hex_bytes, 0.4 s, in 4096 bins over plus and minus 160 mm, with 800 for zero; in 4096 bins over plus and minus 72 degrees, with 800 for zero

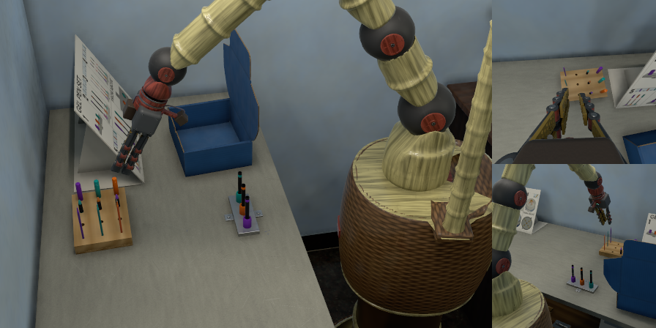R -289 963 1252, -44 90 -3, -15 -4 99, 22. Base. Camera 1193, 0 61 79, 100 0 0

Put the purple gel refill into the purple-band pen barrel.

B216D3AF8809815842D54800800800
